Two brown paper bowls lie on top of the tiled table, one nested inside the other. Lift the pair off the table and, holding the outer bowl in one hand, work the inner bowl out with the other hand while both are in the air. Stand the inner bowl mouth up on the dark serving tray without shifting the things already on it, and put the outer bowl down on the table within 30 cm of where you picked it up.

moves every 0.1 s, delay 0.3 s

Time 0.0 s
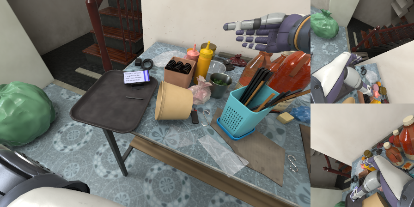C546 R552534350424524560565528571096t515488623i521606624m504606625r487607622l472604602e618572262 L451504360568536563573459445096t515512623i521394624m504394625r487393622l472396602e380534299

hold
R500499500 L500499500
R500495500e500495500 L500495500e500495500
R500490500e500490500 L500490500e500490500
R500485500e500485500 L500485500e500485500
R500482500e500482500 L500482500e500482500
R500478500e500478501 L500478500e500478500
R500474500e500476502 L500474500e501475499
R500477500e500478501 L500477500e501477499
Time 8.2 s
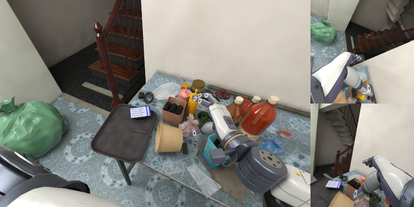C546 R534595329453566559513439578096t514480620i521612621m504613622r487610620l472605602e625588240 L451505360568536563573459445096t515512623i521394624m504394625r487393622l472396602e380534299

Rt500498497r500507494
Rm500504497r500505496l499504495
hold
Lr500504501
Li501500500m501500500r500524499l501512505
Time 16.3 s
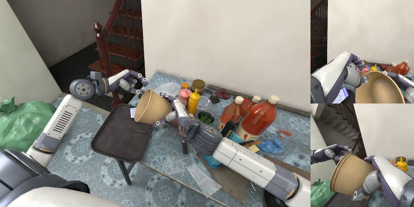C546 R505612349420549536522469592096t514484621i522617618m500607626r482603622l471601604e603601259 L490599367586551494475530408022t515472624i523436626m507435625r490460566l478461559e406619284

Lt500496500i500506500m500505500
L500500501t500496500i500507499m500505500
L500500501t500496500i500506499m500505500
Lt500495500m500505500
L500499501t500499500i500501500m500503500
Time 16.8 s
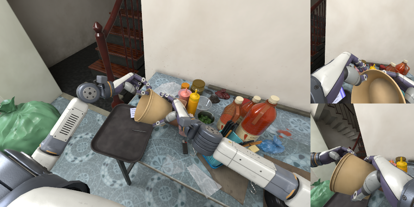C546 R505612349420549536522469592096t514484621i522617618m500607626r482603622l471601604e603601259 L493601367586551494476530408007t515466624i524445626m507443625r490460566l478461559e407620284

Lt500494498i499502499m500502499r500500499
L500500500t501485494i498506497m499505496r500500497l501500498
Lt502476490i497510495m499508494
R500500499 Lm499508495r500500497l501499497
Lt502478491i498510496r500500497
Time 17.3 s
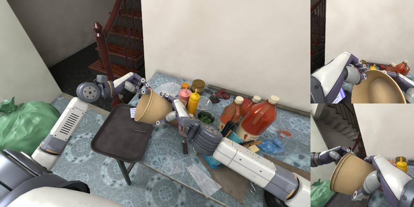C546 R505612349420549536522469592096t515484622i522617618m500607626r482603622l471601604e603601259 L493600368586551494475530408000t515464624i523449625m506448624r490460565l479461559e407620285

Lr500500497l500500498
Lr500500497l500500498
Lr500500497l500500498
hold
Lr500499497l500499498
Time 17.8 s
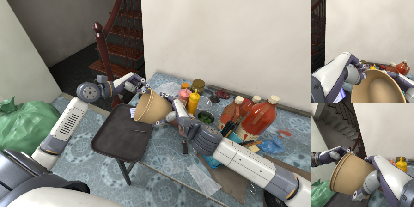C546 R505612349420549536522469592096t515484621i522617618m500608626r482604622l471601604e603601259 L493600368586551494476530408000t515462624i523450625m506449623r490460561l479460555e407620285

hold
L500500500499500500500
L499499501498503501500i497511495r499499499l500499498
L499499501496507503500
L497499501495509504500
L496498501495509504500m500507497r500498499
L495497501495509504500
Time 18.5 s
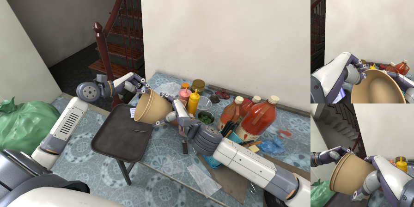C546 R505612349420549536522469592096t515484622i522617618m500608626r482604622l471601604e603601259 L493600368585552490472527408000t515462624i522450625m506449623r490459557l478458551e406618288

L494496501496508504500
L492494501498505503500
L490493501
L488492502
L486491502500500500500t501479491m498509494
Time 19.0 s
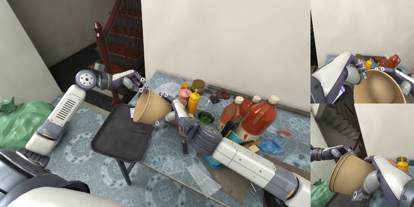C546 R504611349420548535521468592096t515484621i522617618m502608626r483604622l471601604e603601259 L490600367578556472457517412000t516462624i522450625m507448624r490457556l478458551e403612295

L484490503t501479491i498512495m498509495
L483489503
L483489503
L482489503
L482489502m500507496
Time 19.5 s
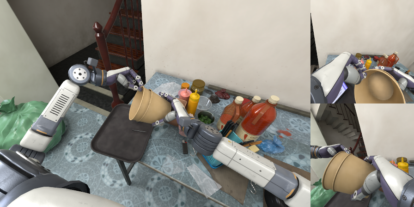C546 R504611349420548535521468592096t515487622i522617618m502607626r483603622l471601604e603601259 L485596367577556471455516412000t515461624i522451625m506450624r490457556l478458551e400610295

L481489502
L481488503
Rt494513502m501488501 L481488503
Rt495514502r499488501 L482489502
Rt497515502r498488501 L484491501
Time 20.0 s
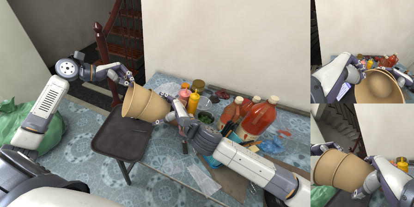C546 R504611349420548535522468592096t515489623i522617618m502605626r483600623l471601604e603601259 L476591368577556471456516412000t515461624i522451625m506450624r490457556l478458551e397607294

L487492501
L490494501
hold
L499500500
hold
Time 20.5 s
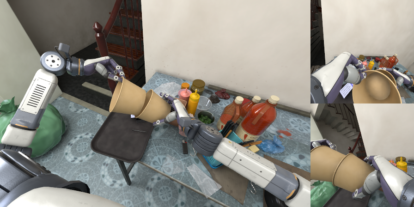C546 R505612349420549536522469592096t513492623i522617618m502603627r481597623l470600605e603601259 L467586369577557472456517412000t515461624i522451625m506450624r490457556l478458551e395605294

hold
L499506500499499505500
L497513500499499510500
R503504499501501498500 L497519500498498514500
R507509497503501495500 L497522501498498515500
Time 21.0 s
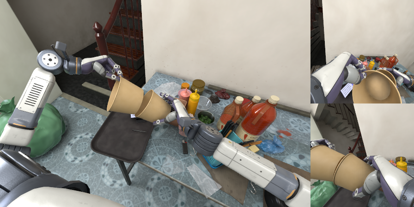C546 R505612349420549536522469592096t512493624i522617618m502601627r481595624l470600605e603601259 L466586369576558472456515412000t515461624i522451625m506450624r490457556l478458551e394604294

R511515495505501492500e505504491 L497523501498498517500
R513518494506502490500e505505489 L497523501498498518500
R513519494506502489500 L497524501498497517500
R513520494506502489500 L497524501498497517500
R513520494507502489500 L497524501498498518500
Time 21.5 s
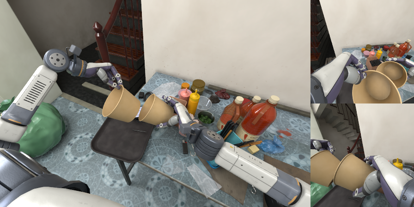C546 R509618347427555541520460590096t512494624i522617618m502600627r481594624l470600605e605603255 L464599369557577472457499410000t515461624i522451625m506450624r490457556l478458551e388595296

R514520494507502489500 L497524501498498518500
R514521494506502489500 L497525501498498517500
R514521494506502489500 L498524501498498517500
R512524494506502490500e499511484 L497524501498497517500
R511527495505502491500 L497525501498497517500
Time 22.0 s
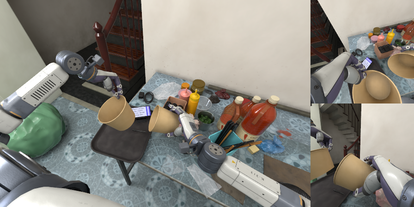C546 R517629345441563550513446583096t512494624i522617618m502599627r481594624l470600605e606609247 L461613370531590470464482408000t515461624i522451625m506450624r490457556l478458551e385586300

R507527497503501494500 L497528501498498516500t501479492m499507497
R503527499502500497500 L498531501498498515500
R501526500 L498533501499499512500
R500523500 L499533501499499509500
R500513500 L499530500499499506500
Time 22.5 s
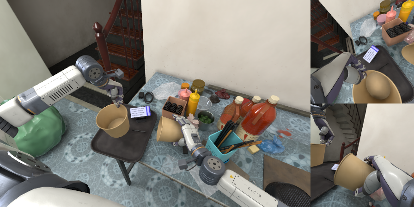C546 R522643343451566557507438578096t512494624i522617618m502599627r481593624l470600605e602616238 L458628370504594467476469408000t514461624i522451625m506450624r490457556l478458551e390586307

L500524500500500504500
L500514499500500502500
Rt499512501m501494500r499492500 L500504500
Rt499514501m500492500r498490500 L500500500
Rt499515501m500490501r498488500
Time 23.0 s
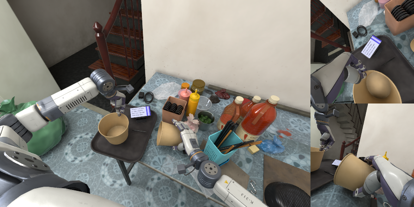C546 R522649343451566557507438578096t512494624i522617618m502599627r481593624l470600605e598620235 L458642370494594466481466408000t514461624i522451625m506450624r490457556l478458551e394592308

Rt499515501m500489501r498487500
R500501500t498515501r499486500e501498502 L501502499
R500502500t496514501r499486500 L502504498500500501500
R500502500 L502505498
R500502500 L502505498
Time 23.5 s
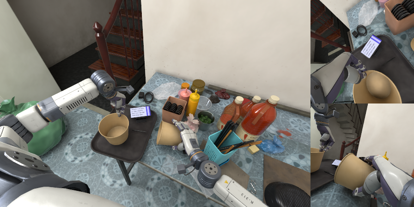C546 R522649343451566557507438578096t514496624i522617618m500598627r479591624l468600605e598620235 L458642370494594466481466408000t514461624i522451625m506450624r490457556l478458551e394592308

R500502500 L501505498
R500502500 L502505498
R500502500 L502505499500500501500
R500503499 L501505499
R500504499 L500505500
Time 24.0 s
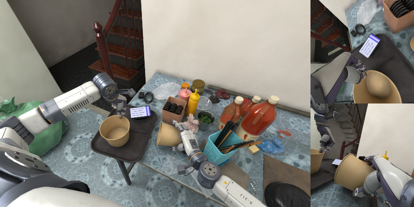C546 R522651343452566557507438578096t513495624i522617618m500596628r479589624l468600605e598621235 L459645369493594466481466408000t514461624i522451625m506450624r490457556l478458551e395594308

L500505500
R500499500 L500500499
hold
hold
hold
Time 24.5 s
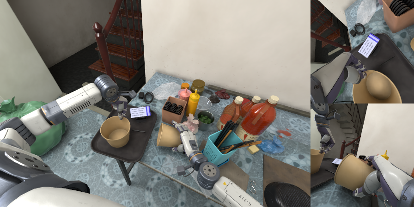C546 R522652343451566557507438578096t513495624i522617618m500595628r479588624l468600605e597621235 L459646369492594466481466408000t514461624i522451625m506450624r490457556l478458551e396594308

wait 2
Lt500485494i499508496m500505497
R500503500 Lt500496498i500502499m500502499
R500505500 Lt500501500i500499500m500499500
R500505500 Lt500503500i499497500m500496500
R500505501 Lt500504500i500494500m500493500
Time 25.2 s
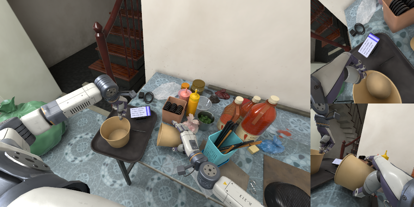C546 R522652342452566557507438578096t513495624i522617618m500595628r479588624l468600605e597622234 L459646369492594466481465408000t514462624i522451624m506450624r490457556l478458551e396594308

R500505501 Lt501518499i500480500m500481500r500501502l500501501
R500505500 Lt501518500i501479501m500480501r500502506l501502505
R500505500 Lt501512500i501483501r500502504l501503505
R500500500 Lr500502506l501501506
Li501497500r500501505
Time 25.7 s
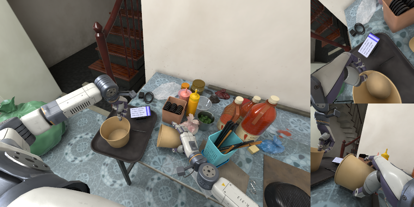C546 R522655343451566557507438578096t513495624i522617618m500595628r479588624l468600605e595623233 L459646369492594466481465408029t515477624i522434625m506432625r490458558l478459552e396594308

Ll500500503
Ll500500502
Lr500500501
Lr500500501
Rt497514501r500490500
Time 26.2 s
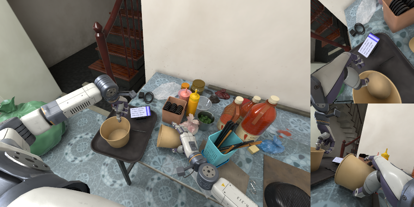C546 R522655343452566557507438578096t513495624i522617618m500595628r479588624l468600605e595623233 L459646369492594466481465408040t515481624i523426625m506426625r490460565l479461559e396594308

Rt499507501m501497500r500495500l502501500 L500496500
Rt500499500m500501500r500501500l500501500 L500490500
Rt500497500i500503498m500502500r499502500l500502499 L500484500
Rt500496500i500505497m500505500r499504500l501503498 L500479500
Rt500489497i500509492m501515495r499520496l499511493 L497476501499500499500
Rt501480491i500512489m502527485r502531488l500518486 L494473501498500497500
Rt502474483i500508491m503527483r505531484l502519484 L489474501497500494500
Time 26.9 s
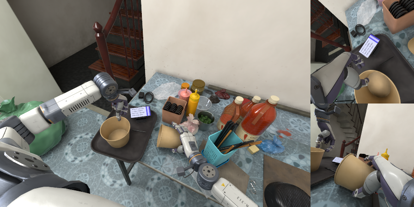C546 R523655343452566557507438578096t513492623i522619617m500597628r479591624l467601605e595623233 L459641369492594466481465408040t515481624i523426625m506426625r490460566l479461559e395592309

Rt501482486m503517487r505517489l503512488 L485476501495500491500
R503496496t499493493i499500499m502507494r506509493l502507492 L482477501494500489500
R507489491t500499498i499499501m501502498r504505496 L481477501494500488500
R512481486 L481478501494500488500
R515476483i500499501 L482479500494500489500
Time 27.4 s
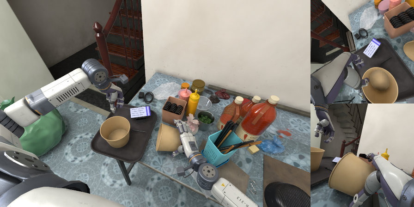C546 R523655342451566557507438578096t515464608i522630606m503628610r484625609l469622588e595623232 L454628369502592461477462410040t515481624i523426625m506426625r490460566l479461559e389583307

R513467485 L484480501495500490500
R509458489e531471507 L485482501496500491500
R506452493l500501498e530468512 L487486501496500492500
R504451495e525468513 L490489501497500494500
R503458496e518473512 L494493500498500497500
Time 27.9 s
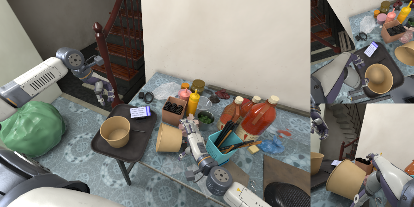C546 R529641335452566557507438578096t515464607i521629607m503629609r487630606l469623586e610613231 L445616369521585452469459414040t515481624i523426625m506426625r490460566l479461559e383577303

R502468498 L498497500499500499500
R501480499
L500500500
R500498500
hold
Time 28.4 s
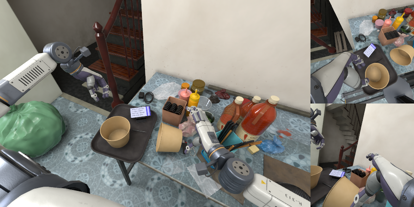C546 R531619333452566557507438578096t515464607i521629607m503629609r487630606l470622587e619600236 L442611369527581449466458416040t515481624i523426625m506426625r490460566l479461559e382576302

R501500500
hold
hold
hold
hold
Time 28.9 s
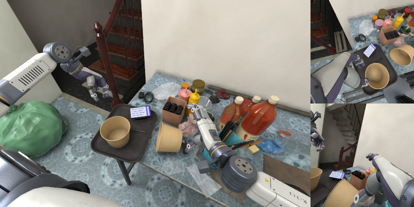C546 R531618333451566557507438578096t515464607i521629607m503629609r487630606l470622587e619600236 L442611369527581449466458416040t515481624i523426625m506426625r490460566l479461559e382576302

hold
hold
hold
hold
hold
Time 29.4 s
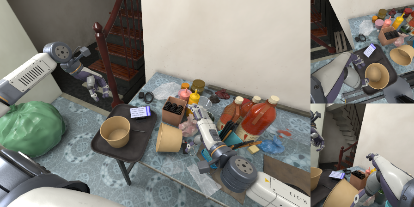C546 R531618333451566557507438578096t515464607i521629607m503629609r487630606l470622587e619600236 L442611369527582449466458416040t515481624i523426625m506426625r490460566l479461559e382576302

hold
hold
hold
hold
hold
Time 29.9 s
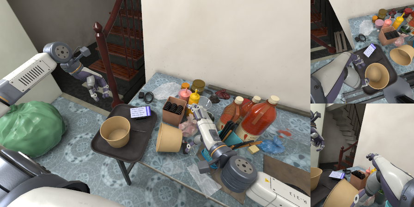C546 R531618333451566557507438578096t515464607i521629607m503629609r487630606l470622587e619600236 L442611369527582449466458416040t515481624i523426625m506426625r490460566l479461559e382576302

done
